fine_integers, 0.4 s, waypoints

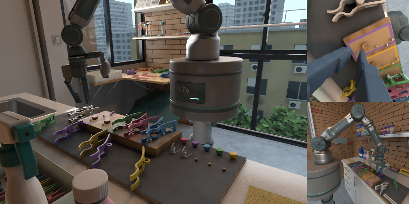R 496 -286 124, -5 5 -100, -73 68 7, 15. Base. Camera 967 414 347, -76 -58 -28, -60 80 -3
49634,-28640,12415,12376,-28604,-979,1478,0,0,0

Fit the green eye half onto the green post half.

54515,-43945,9652,10276,-29651,71,1478,2,-10,-1
